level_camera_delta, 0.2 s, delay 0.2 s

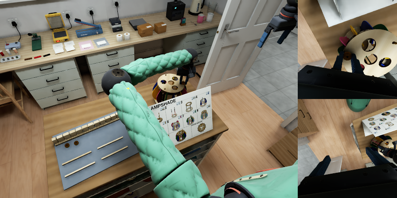R 602 434 746, 0 100 0, -95 0 -31, 110. L 253 783 823, 1 100 0, -99 1 11, 24. Base. Camera 970, 2 76 65, 100 -3 0

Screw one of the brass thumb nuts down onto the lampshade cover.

R500500500 L500500499501603500488 B500500500
